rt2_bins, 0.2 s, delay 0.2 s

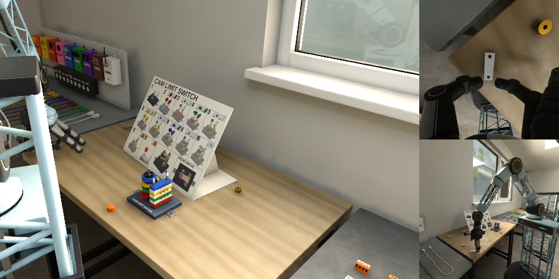R 678 -99 24, 0 0 -100, -26 -97 0, 22, tips 0 -24 158, 30 125 157, 0 21 160, -30 125 157. Camera -610 -166 636, 83 -37 -43, -39 -92 3

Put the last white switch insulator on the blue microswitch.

0 128 128 125 128 128 128 235 128 132 128 128 128 128 128 124 128 128 128 128
